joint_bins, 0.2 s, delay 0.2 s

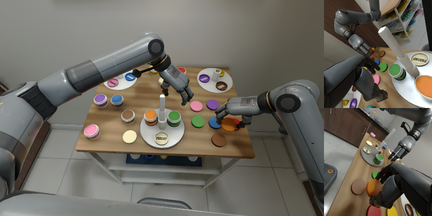R joints -2 39 -3 131 69 -88 -38, 431 -210 87, 2 0 -100, 30 95 1, 47, tips 16 12 123, 26 77 124, 6 75 124, -13 41 58. L joints 53 39 -50 100 95 -74 -57, 515 -9 108, 7 -5 -100, 41 91 -2, 62, tips 16 -7 124, 27 -86 125, 6 -86 125, -13 -40 66. Torso joints 696. Base. Head 5 55. Camera 122 6 590, 57 5 -82, 9 -100 0

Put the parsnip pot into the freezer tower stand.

157 122 109 110 137 121 118 86 128 128 128 128 128 128 128 128 128 128 128 128 132 121 130 98 126 133 110 166 128 128 128 128 128 128 128 128 128 128 128 128 128 128 128 128 128 128
